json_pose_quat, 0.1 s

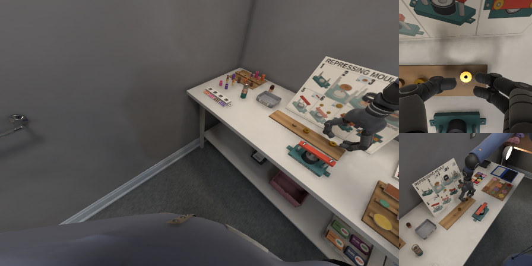R 647 -496 43, 1 0 -100, -67 -74 0, 34, tips 0 -29 158, 15 27 161, -15 27 160. Base. Camera 128 13 547, 61 18 -77, 27 -96 -1
{"arm": {"position": [0.647, -0.496, 0.043], "rotation": [0.000, -0.932, 0.362, -0.003], "gripper": 0.034, "thumb": [0.000, -0.029, 0.158], "index": [0.015, 0.027, 0.161], "middle": [-0.015, 0.027, 0.160]}, "base": [0.000, 0.000, 0.000]}

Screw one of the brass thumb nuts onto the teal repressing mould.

{"arm": {"position": [0.646, -0.497, 0.036]}}
